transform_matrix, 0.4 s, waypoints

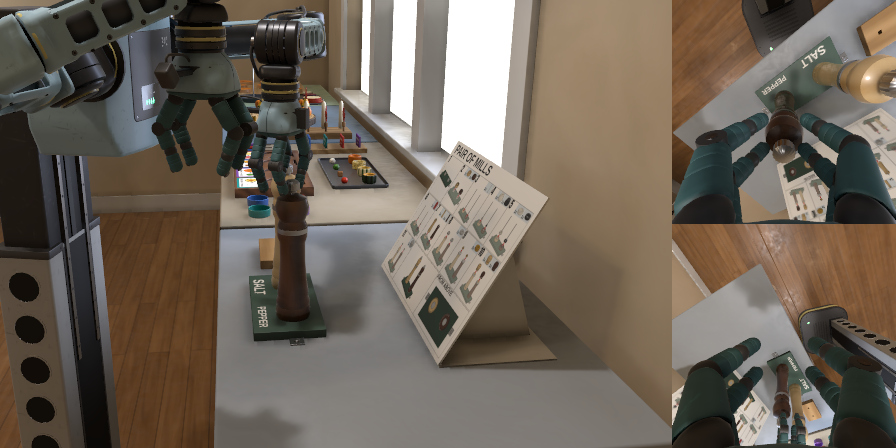R 314 -361 342, 0 0 -100, -98 21 0, 48, tips 18 -32 131, 19 32 131, -19 32 131, -19 -32 131. L 359 -105 249, 0 0 -100, 36 93 0, 32, tips 19 24 131, 19 -24 131, -19 -24 131, -19 24 131. Base. Camera 572 -1211 542, -10 95 -31, 99 11 1
right matrix: -0.214 -0.977 0.000 0.314 -0.977 0.214 0.003 -0.361 -0.003 0.001 -1.000 0.342; gripper: 0.048; thumb: 0.018 -0.032 0.131; index: 0.019 0.032 0.131; middle: -0.019 0.032 0.131; ring: -0.019 -0.032 0.131
left matrix: -0.934 0.357 -0.003 0.359 0.357 0.934 -0.001 -0.105 0.002 -0.002 -1.000 0.249; gripper: 0.032; thumb: 0.019 0.024 0.131; index: 0.019 -0.024 0.131; middle: -0.019 -0.024 0.131; ring: -0.019 0.024 0.131
base: 0.000 0.000 0.000

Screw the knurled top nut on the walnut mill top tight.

right matrix: -0.214 -0.977 0.001 0.314 -0.977 0.214 0.000 -0.361 0.000 -0.001 -1.000 0.342; thumb: 0.019 -0.032 0.130
left gripper: 0.020; thumb: 0.019 0.018 0.131; index: 0.019 -0.018 0.131; middle: -0.019 -0.017 0.132; ring: -0.019 0.019 0.131
